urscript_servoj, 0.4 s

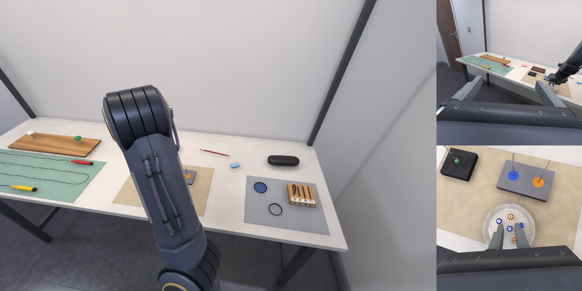R joints 10 17 -45 137 33 -15 162, 251 -493 840, 18 -45 -87, -93 -36 0, 22. L joints -5 3 -2 137 98 50 34, 383 31 1104, 47 -87 -13, -88 -47 -1, 110. Torso joints 487. Camera -15 -84 1509, 12 -74 -66, -99 -16 0
servoj([0.1744, 0.2958, -0.7805, 2.3825, 0.5813, -0.2684, 2.8347]) # right
rq_move(205) # right
servoj([-0.0822, 0.0495, -0.0427, 2.3934, 1.7169, 0.8722, 0.5910]) # left
rq_move(0) # left
set_torso([0.487])

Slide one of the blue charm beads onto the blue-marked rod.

servoj([0.3863, 0.3473, -0.5779, 2.3589, 0.5097, -0.3269, 2.8952]) # right
servoj([-0.0830, 0.0475, -0.0419, 2.3922, 1.7157, 0.8708, 0.5948]) # left
